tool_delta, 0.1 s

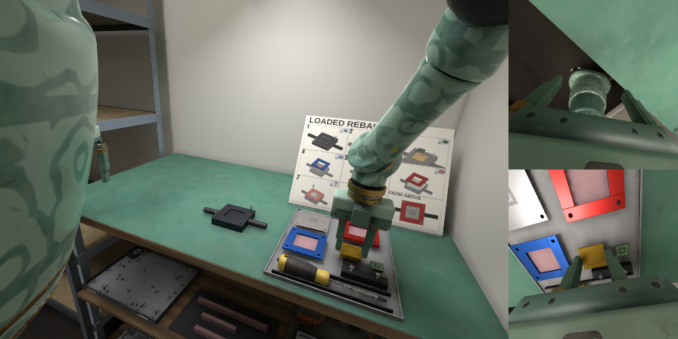R 229 331 440, -1 100 0, 92 1 -39, 43. L -408 238 542, 0 100 0, 99 0 11, 110. Base. Camera 1190, 2 35 94, 100 -5 0

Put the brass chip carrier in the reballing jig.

R501496482500500500491 L500500500 B500500500
